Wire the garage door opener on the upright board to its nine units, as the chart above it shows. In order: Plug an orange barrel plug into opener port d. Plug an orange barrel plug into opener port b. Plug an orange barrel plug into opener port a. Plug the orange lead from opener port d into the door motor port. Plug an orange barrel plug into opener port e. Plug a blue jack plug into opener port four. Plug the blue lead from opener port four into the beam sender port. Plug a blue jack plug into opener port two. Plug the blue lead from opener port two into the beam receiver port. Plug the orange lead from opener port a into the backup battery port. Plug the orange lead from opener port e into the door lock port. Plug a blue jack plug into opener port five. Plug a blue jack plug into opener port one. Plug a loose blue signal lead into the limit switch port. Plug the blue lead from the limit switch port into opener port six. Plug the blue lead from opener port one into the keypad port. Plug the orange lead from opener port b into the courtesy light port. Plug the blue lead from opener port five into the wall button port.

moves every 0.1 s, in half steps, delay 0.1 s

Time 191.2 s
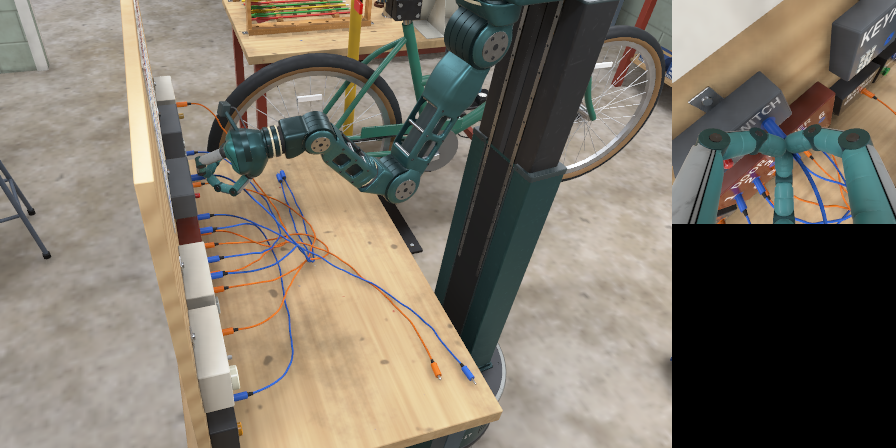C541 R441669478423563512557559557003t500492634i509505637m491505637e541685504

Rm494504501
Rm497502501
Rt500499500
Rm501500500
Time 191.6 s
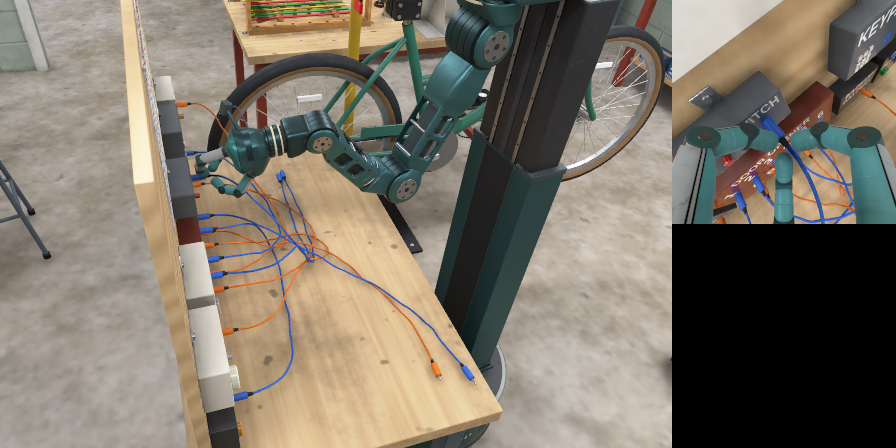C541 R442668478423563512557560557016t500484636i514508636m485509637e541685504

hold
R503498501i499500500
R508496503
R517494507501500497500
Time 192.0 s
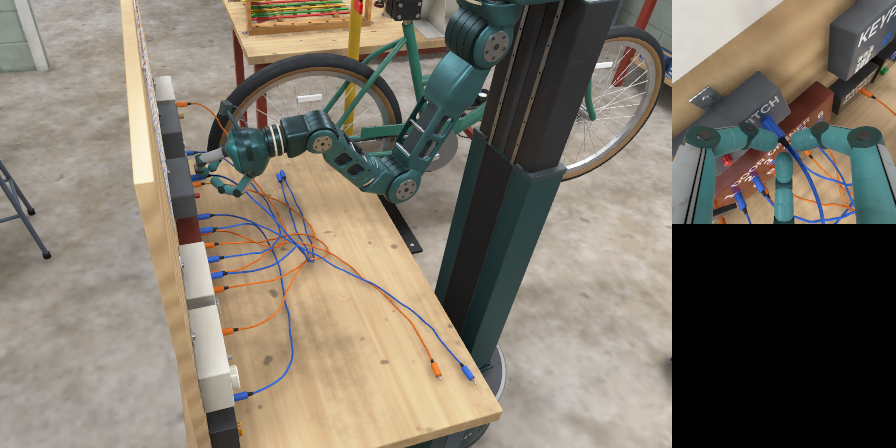C541 R442668478423563512557560557016t500484636i514508636m486508637e541685504

R526494516503502496500
R533496526506502495500
R539508543510504489500
R539520561515506484500
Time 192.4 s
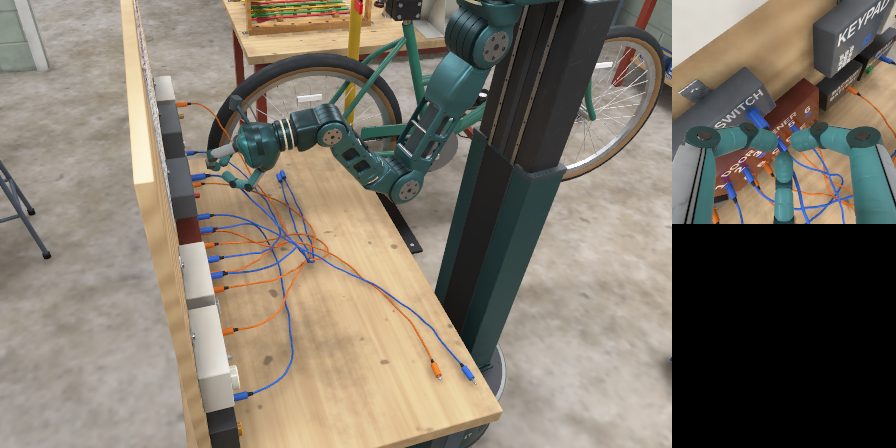C541 R448667483425565515560556558016t500484636i514508636m486508637e543686505

R534534575519506480500
R528546582522506476500
R523554584523506473500
R521558585523506473500
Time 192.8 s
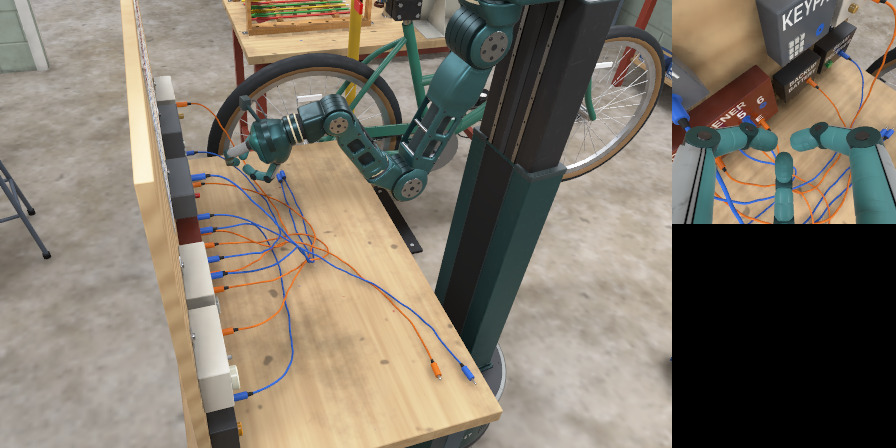C541 R456676500437572528569537562016t500484636i514508636m486508637e546689510

R520560583522504472500
R519560582520504473500
R519562580517502472500
R520566579517502470500
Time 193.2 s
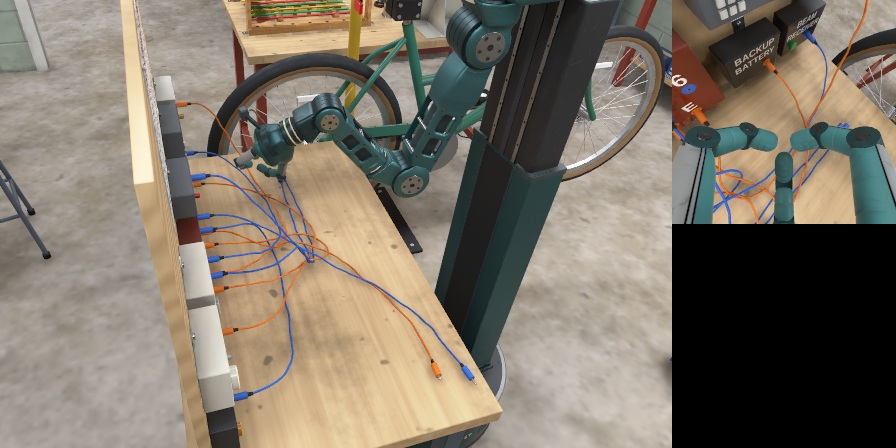C541 R460689519453578542576511564016t500484636i514508636m486508637e549690515

R524566577515500471500
R526566576513500472500
R527570574509500473500
R527572569508498474500
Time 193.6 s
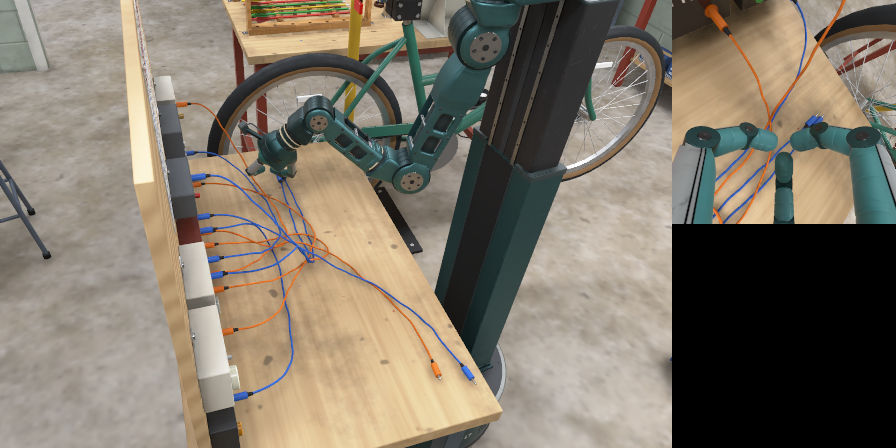C541 R466704536471582550576487564016t500484636i514508636m486508637e551691520

R525570561505498478500
R523566551502500481500
R516552537501500488500
R508536521499500494500
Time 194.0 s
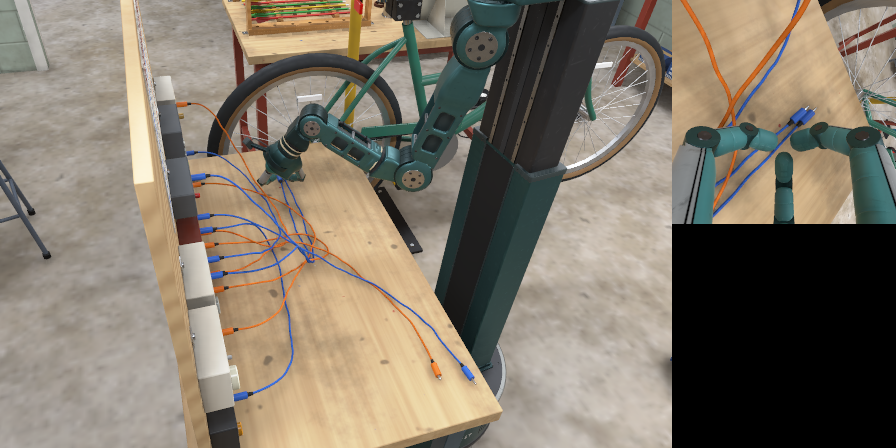C541 R471720549484584553572474564016t500484636i514508636m486508637e554692523

R503520510
hold
hold
hold
R499510521t500501499i499499499m502499499
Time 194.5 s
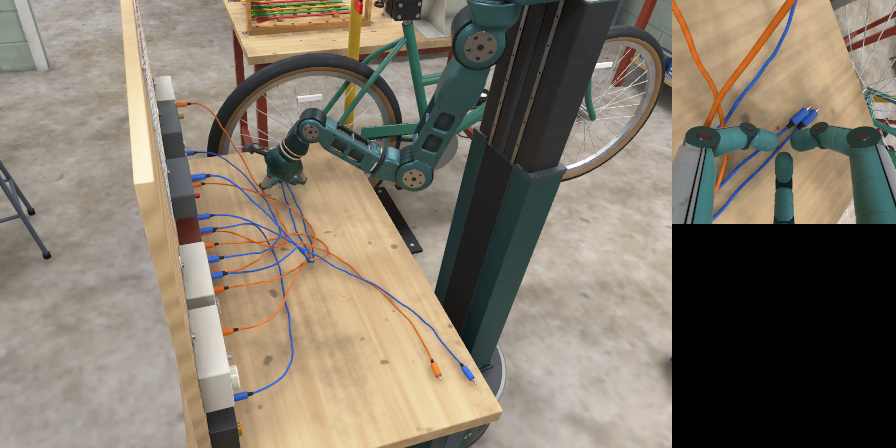C541 R472723551485584552572473564016t500484636i514508636m486508637e555692524

R498522541t500504498i495497497m506497497
R497526544t500501500i498499499m502499499
R498528532t500504498i495497497m505497496
R500526518t500499502i501501502m498501502
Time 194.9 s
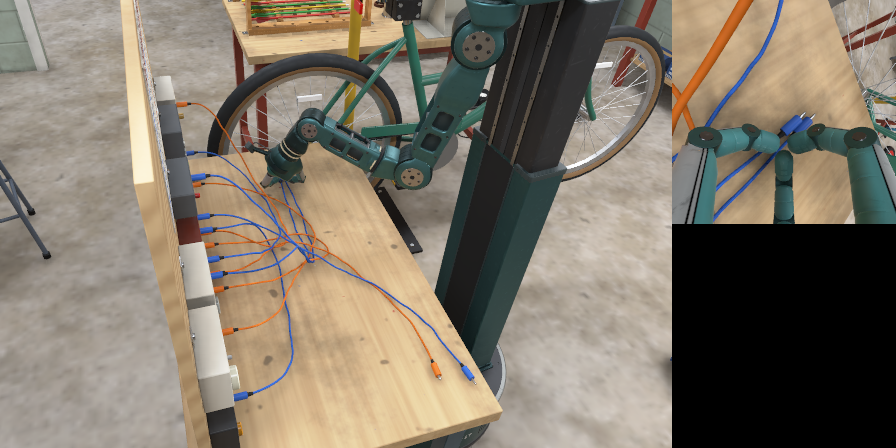C541 R471727558486584552572473564009t500486635i511506635m489506635e554692526

R501522506t500501501i500500502m500500502
R501514502t500503502i498499503m502499503
R500506500t500505501i497498501
R500504500t500499500i498499500m500500499
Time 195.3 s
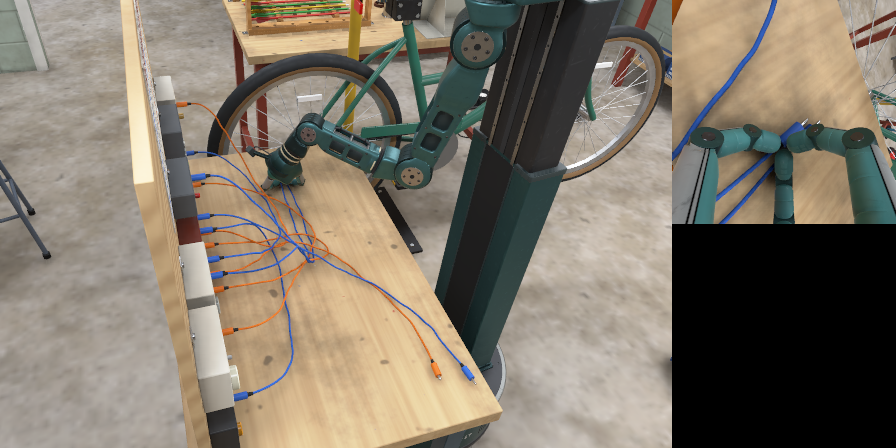C541 R471732560485584552572473564007t500487636i510506636m490506637e555692526

Rt500505496i494497496m506496495
R500506500t500507495i492495495m509495494
R500506500t500506497i494497497m507496496
hold
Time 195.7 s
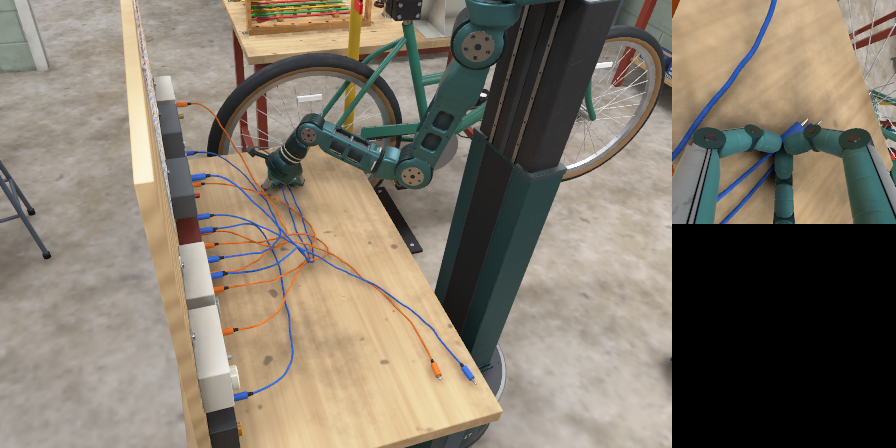C541 R471732560485584552572473564005t500488637i507504635m490506637e555692526

R500502500t500505496i497498499m507496495
R500498500t500506496i496498498m508495494
R501490497
R502482495t500507495i495497497m509495493
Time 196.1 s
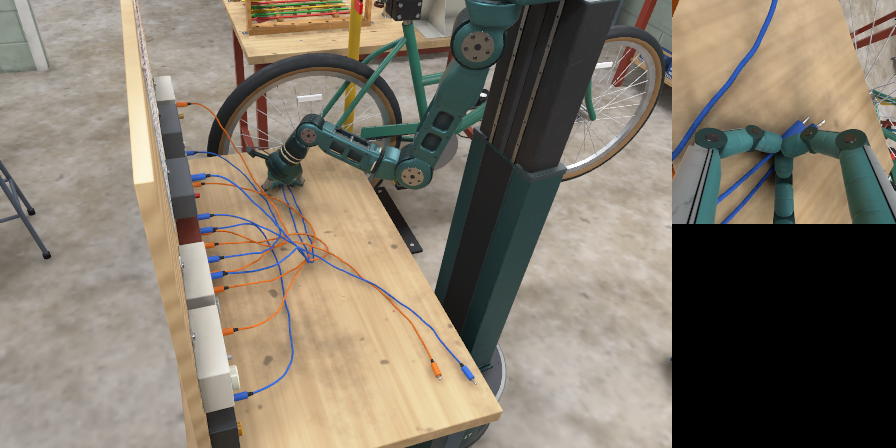C541 R471732560485584552572473564002t500489637i505503634m491505637e555692526

R501474493t500508494i494497496m510494492
R503466488
R504462485m511494492
R503466488
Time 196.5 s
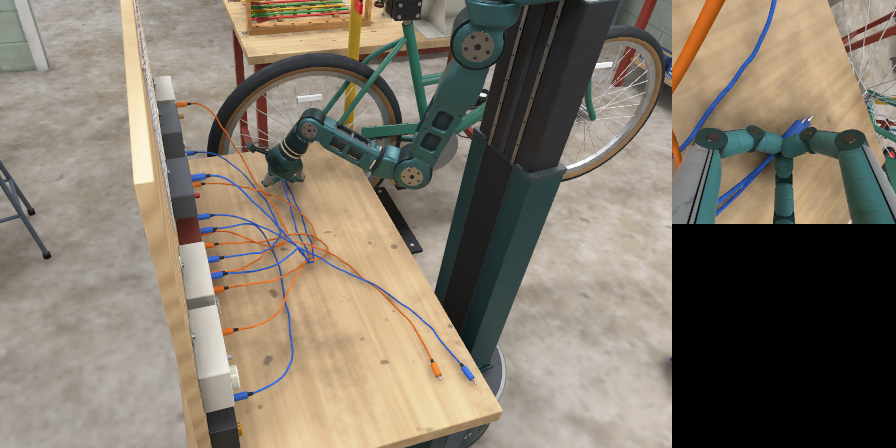C541 R472727558485584552572473564001t500490637i505503634m491505637e555692526

R502476490
R500488496
R500496500
hold
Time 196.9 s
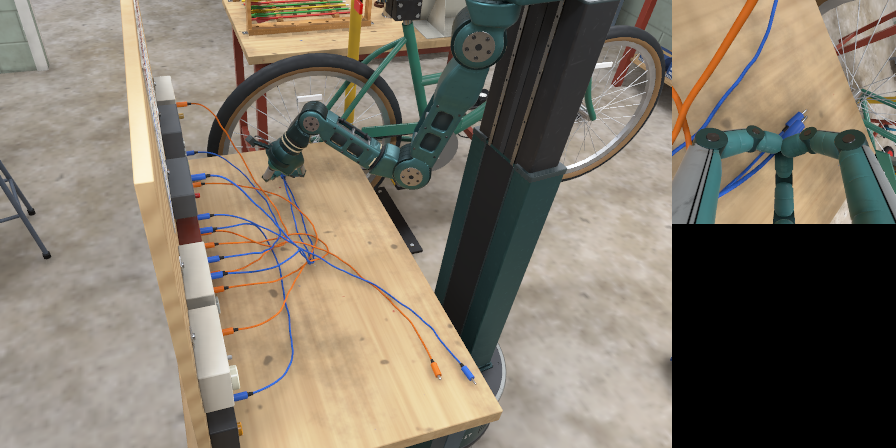C541 R472721556485584552572473564001t500490637i505503634m491505637e554692525

hold
R493488490497492499500
R486478480496484500500
R482478471496474500500
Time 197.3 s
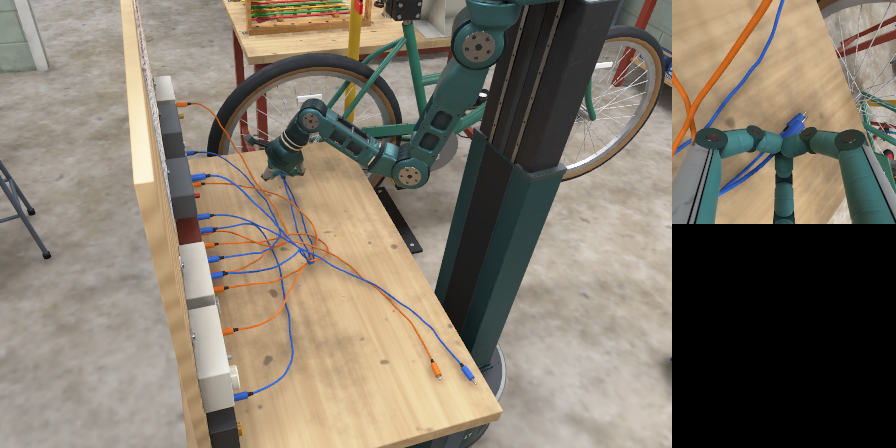C541 R471719555483585551569473567001t500490637i505503634m491505637e553691526

R477482467493468499500
R475484463491466500500t500508494i493496495
R475488463491466500500t500509493i492496494m513493490
R477488462492464502500t500508494i494496495m511493491
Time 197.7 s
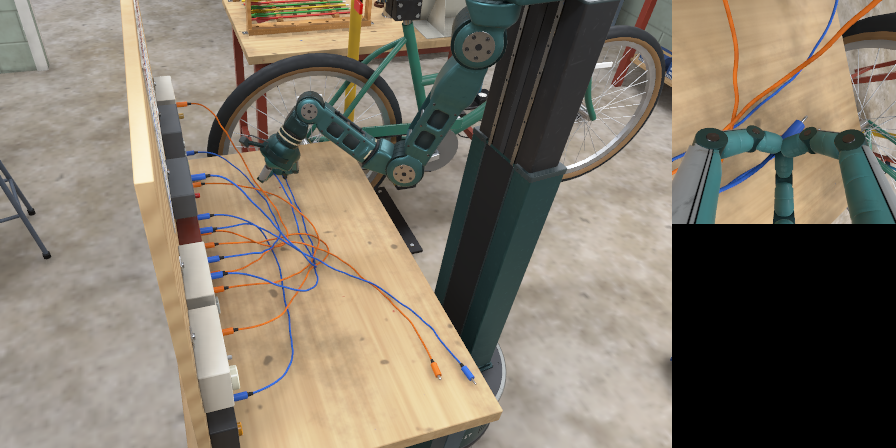C541 R466716547472587541551477583001t500490637i505503634m491505637e550690526

R476486460493464503500t500509493i492496494m513493490
R476486460493466503500t500510493i491495493m514492489
R478486459494466505500t500511492i491495492m514492488
R479486461492464506500t500509493i492496494m513493490
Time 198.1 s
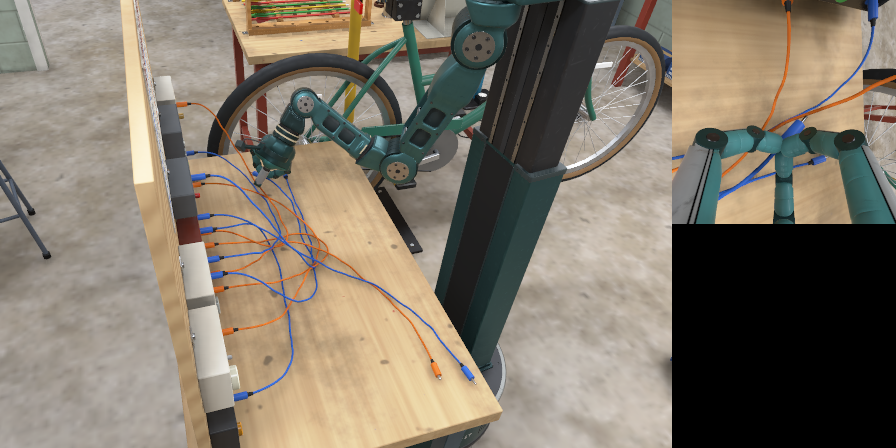C541 R461713538461588527527483595001t500490637i505503634m491505637e546689527

R479484461492464506500t500508495i494497496m511494492
R481482460493466508500t500509494i493496495m512493491
R483484460493466508500t500510493i492495493m513492489
R480482459492466511500t500508494i494496495m511494491
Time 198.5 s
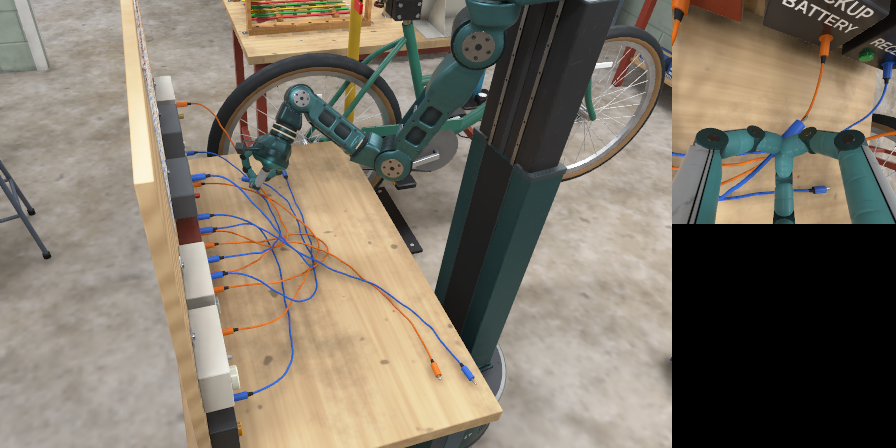C541 R456709528451587511502489599001t500490637i505503634m491505638e543688528

R481482460492466511500t500509494i493496495m512493491
R483482460492466511500t500508494m511494491
R484480459492466511500t500509494m512493491
R484480457493468512500m511493491
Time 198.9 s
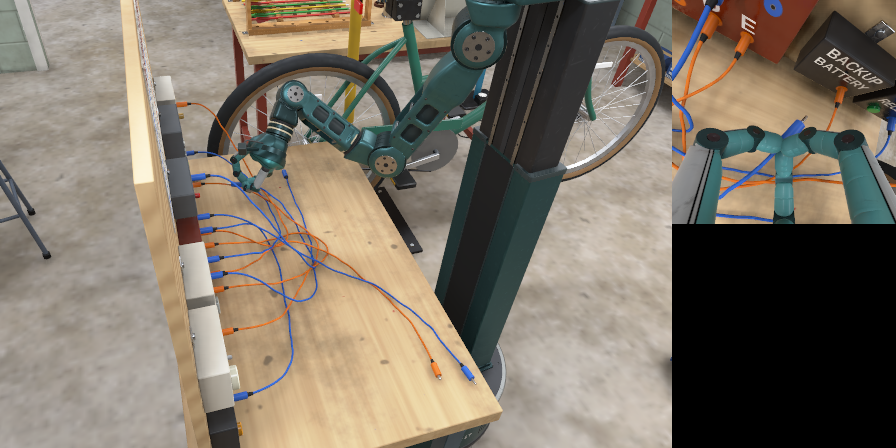C541 R452705519444582492477494597001t500490637i505503635m491505638e539686529

R482482458491468513500
R482482458488468512500
R479482457490468511500
R475488457490470511500
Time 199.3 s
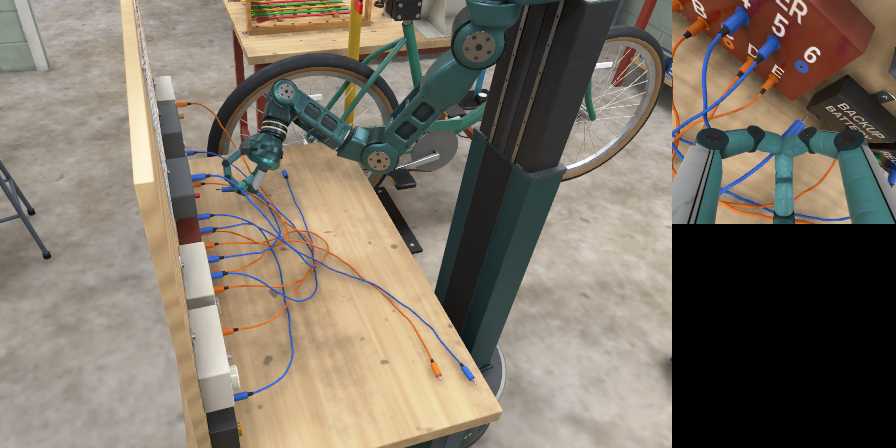C541 R448701508441575472454497589001t500490637i505503635m491505638e534684529

R471496458492472511500
R474504470495480507500
R481510483498490501500
R489508492500496500500
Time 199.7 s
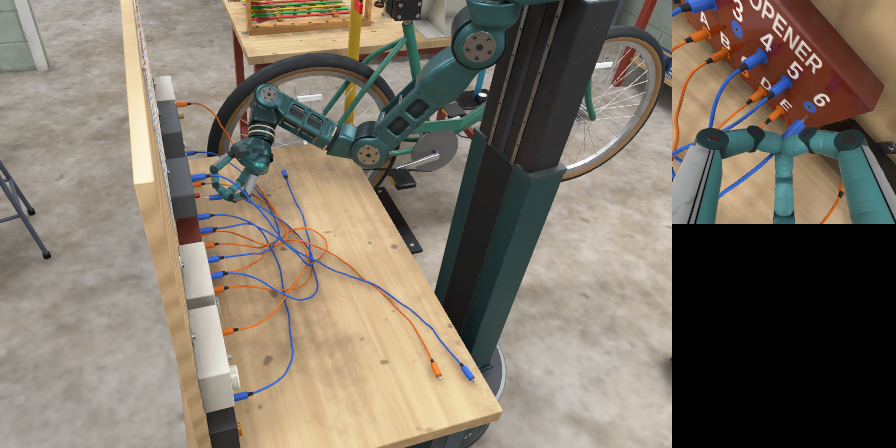C541 R442700500442570458439498579001t500490637i505503635m491505638e528680529

R496502497
hold
hold
R492500497499500498500
R484502494501498497500
